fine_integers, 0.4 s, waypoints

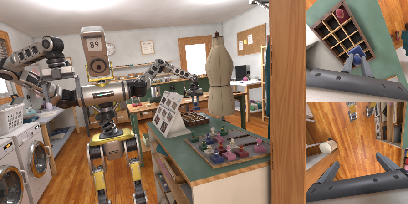R 378 -142 385, 0 0 -100, 0 100 0, 110. L -117 675 143, 1 1 -100, 71 70 1, 23. Base. Camera 1170 57 447, -96 21 -17, 23 97 -12
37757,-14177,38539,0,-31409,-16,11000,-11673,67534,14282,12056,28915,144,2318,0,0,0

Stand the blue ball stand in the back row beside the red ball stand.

37761,-14172,38542,2,-31412,-7,11000,-19910,69431,11312,11996,29034,72,4,6,0,0
